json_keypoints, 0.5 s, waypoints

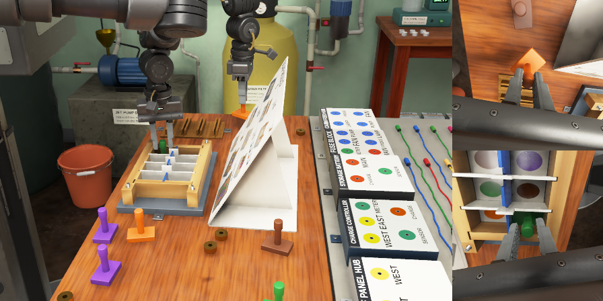R 352 27 77, 0 -1 -100, -99 -16 0, 27. L 571 249 113, 0 0 -100, -19 -98 0, 17. Base. Camera 507 -1091 624, 1 89 -45, 100 -2 -2
{"right": {"points": [351.5, 28.4, 197.4, 375.3, 30.9, 77.5, 328.7, 23.6, 77.3]}, "left": {"points": [570.4, 248.8, 233.3, 567.4, 230.6, 113.4, 574.5, 266.6, 113.3]}, "base": [0.0, 0.0, 0.000]}

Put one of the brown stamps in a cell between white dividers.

{"right": {"points": [370.7, -15.7, 242.5, 397.4, -10.4, 122.5, 343.8, -18.1, 122.5]}, "left": {"points": [514.9, 191.1, 277.2, 514.6, 174.8, 157.2, 515.2, 207.1, 157.2]}, "base": [0.1, 0.0, 0.000]}
